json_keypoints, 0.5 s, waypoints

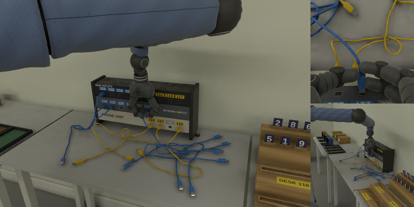R 790 -299 113, 11 2 -99, 13 99 4, 4, tips 0 -17 159, 15 4 160, -15 15 161. Base. Camera -197 -680 624, 87 29 -39, 30 -95 -4
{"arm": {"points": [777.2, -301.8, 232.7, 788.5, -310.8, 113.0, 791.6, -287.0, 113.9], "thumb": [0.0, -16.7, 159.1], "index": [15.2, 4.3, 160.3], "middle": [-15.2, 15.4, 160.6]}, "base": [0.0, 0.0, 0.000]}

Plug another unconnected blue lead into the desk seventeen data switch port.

{"arm": {"points": [784.1, -302.5, 233.5, 795.7, -309.6, 113.9, 798.3, -289.8, 114.6], "thumb": [0.0, 0.3, 149.0], "index": [15.2, -8.7, 152.1], "middle": [-15.2, 0.4, 152.6]}, "base": [0.1, 0.0, 0.000]}
